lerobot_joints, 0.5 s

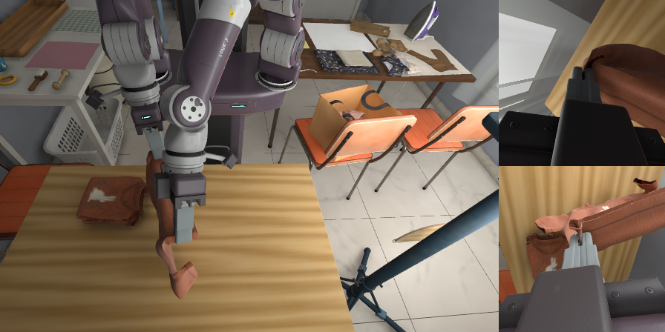R joints -11 -1 12 133 7 21 -98, 360 -121 1084, 24 9 -97, 94 23 26, 3. L joints -31 22 27 80 -40 22 -6, 560 -52 1085, 57 -7 -82, -78 -36 -52, 3. Torso joints 770. Base. Camera 759 20 1528, -62 11 -78, 7 99 8
{"right_j1.pos": -11.3, "right_j2.pos": -0.5, "right_j3.pos": 12.2, "right_j4.pos": 132.9, "right_j5.pos": 6.5, "right_j6.pos": 20.6, "right_j7.pos": -98.3, "right_grip.pos": 4, "left_j1.pos": -31.1, "left_j2.pos": 22.4, "left_j3.pos": 27.3, "left_j4.pos": 80.3, "left_j5.pos": -39.6, "left_j6.pos": 21.8, "left_j7.pos": -5.6, "left_grip.pos": 3, "t1.pos": 769.9, "forward.pos": 0.0, "left.pos": 0.0, "turn_left.pos": 0.0}

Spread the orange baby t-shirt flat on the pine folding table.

{"right_j1.pos": -18.3, "right_j2.pos": 6.9, "right_j3.pos": 16.7, "right_j4.pos": 131.6, "right_j5.pos": 4.4, "right_j6.pos": 14.5, "right_j7.pos": -90.0, "right_grip.pos": 2, "left_j1.pos": -26.8, "left_j2.pos": 24.3, "left_j3.pos": 29.0, "left_j4.pos": 85.2, "left_j5.pos": -35.6, "left_j6.pos": 14.8, "left_j7.pos": -10.4, "left_grip.pos": 1, "t1.pos": 769.9, "forward.pos": 0.0, "left.pos": 0.0, "turn_left.pos": 0.0}
